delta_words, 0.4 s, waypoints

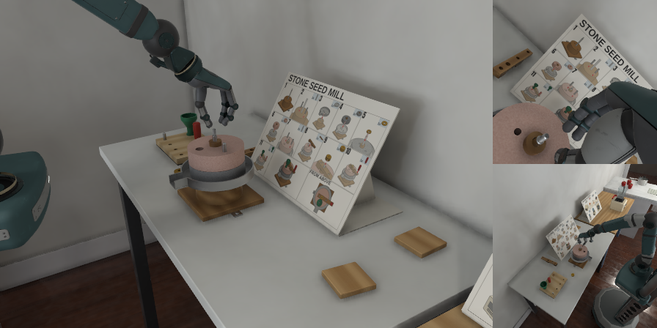R -89 359 1031, 1 100 0, 88 -1 48, 20, tips 15 29 124, 24 64 125, 6 64 125. Base. Camera 579, -2 42 91, 100 5 0

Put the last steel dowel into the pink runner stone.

R left 79 down 9 away 147 ccw 18t500500500i500500500m500500500 B500500500
